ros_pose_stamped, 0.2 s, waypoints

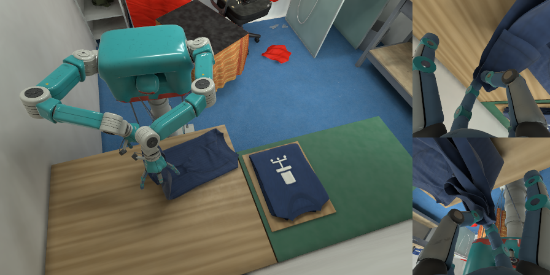R 410 -43 231, -21 35 -91, -94 -33 9, 0, tips 0 -5 121, 75 0 122, 0 7 125, -76 0 122. L 620 18 233, 39 3 -92, -88 -29 -38, 0, tips 0 8 121, 75 0 122, 0 -4 124, -75 0 122. Base. Camera 970 150 1132, -50 8 -86, 16 99 0
right_pose: {position: {x: 0.4101, y: -0.0432, z: 0.2310}, orientation: {x: -0.792, y: 0.575, z: 0.190, w: 0.080}}
right_gripper: {position: 0.0000}
right_thumb: {thumb_x: 0.0000, thumb_y: -0.0051, thumb_z: 0.1213}
right_index: {index_x: 0.0754, index_y: 0.0000, index_z: 0.1221}
right_middle: {middle_x: 0.0000, middle_y: 0.0071, middle_z: 0.1248}
right_ring: {ring_x: -0.0759, ring_y: 0.0000, ring_z: 0.1219}
left_pose: {position: {x: 0.6200, y: 0.0180, z: 0.2328}, orientation: {x: -0.789, y: 0.580, z: -0.152, w: 0.131}}
left_gripper: {position: 0.0000}
left_thumb: {thumb_x: 0.0000, thumb_y: 0.0084, thumb_z: 0.1206}
left_index: {index_x: 0.0748, index_y: 0.0000, index_z: 0.1219}
left_middle: {middle_x: 0.0000, middle_y: -0.0042, middle_z: 0.1244}
left_ring: {ring_x: -0.0754, ring_y: 0.0000, ring_z: 0.1219}
base: {forward: 0.0000, left: 0.0000, turn_left: 0.000}

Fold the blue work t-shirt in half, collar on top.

right_pose: {position: {x: 0.4005, y: -0.0205, z: 0.2379}, orientation: {x: -0.796, y: 0.570, z: 0.190, w: 0.080}}
right_thumb: {thumb_x: 0.0000, thumb_y: 0.0237, thumb_z: 0.0961}
right_index: {index_x: 0.0753, index_y: 0.0000, index_z: 0.1222}
right_middle: {middle_x: 0.0000, middle_y: -0.0350, middle_z: 0.0761}
right_ring: {ring_x: -0.0755, ring_y: 0.0000, ring_z: 0.1221}
left_pose: {position: {x: 0.6162, y: 0.0432, z: 0.2392}, orientation: {x: -0.789, y: 0.580, z: -0.152, w: 0.131}}
left_thumb: {thumb_x: 0.0000, thumb_y: -0.0183, thumb_z: 0.0990}
left_index: {index_x: 0.0750, index_y: 0.0000, index_z: 0.1221}
left_middle: {middle_x: 0.0000, middle_y: 0.0364, middle_z: 0.0756}
left_ring: {ring_x: -0.0757, ring_y: 0.0000, ring_z: 0.1215}
